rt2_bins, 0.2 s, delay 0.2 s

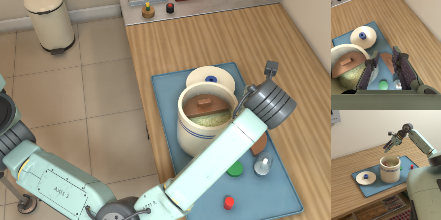R 806 232 194, 5 65 -76, 100 -8 -1, 34. Camera 691 -310 853, -13 57 -81, 98 21 -1

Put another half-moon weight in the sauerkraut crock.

0 133 128 112 119 127 156 183
